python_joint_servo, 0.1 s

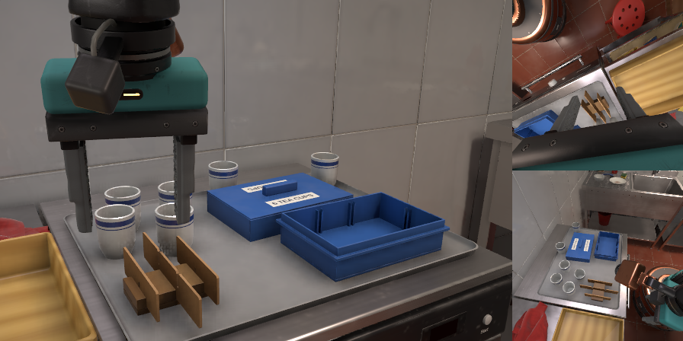R joints -59 0 91 -8 84 55, 399 512 1052, 16 1 -99, -8 100 0, 66. Camera -2 487 1211, 94 -18 -30, -18 -98 2
arm.servo_j([-1.036, -0.008, 1.588, -0.133, 1.465, 0.959])
arm.gripper.move(0.066)

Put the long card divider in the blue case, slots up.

arm.servo_j([-0.980, -0.026, 1.688, -0.252, 1.250, 0.860])
arm.gripper.move(0.026)
